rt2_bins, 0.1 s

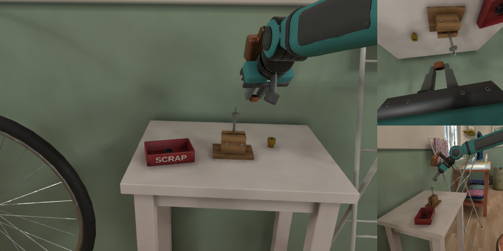R 627 382 979, 57 40 -71, -58 81 0, 22. Camera -163 184 1214, 83 41 -38, 45 -90 1

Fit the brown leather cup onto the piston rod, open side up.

0 126 134 124 128 128 128 209
